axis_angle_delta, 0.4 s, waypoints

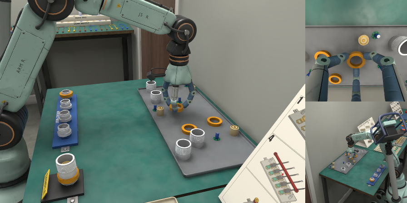R 509 5 43, 0 1 -100, 50 87 0, 41, tips 0 -28 146, 25 14 146, -25 15 146. Base. Camera 237 -691 444, 23 86 -46, 97 -26 0

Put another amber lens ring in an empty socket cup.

position: -13.6 4.7 4.7; rotation: 0.00 0.99 0.14 0.1; gripper: 2.6; thumb: 0.0 0.9 -0.4; index: -1.3 -0.7 -0.5; middle: 1.3 -0.7 -0.5
base: 0.0 0.0 0.0
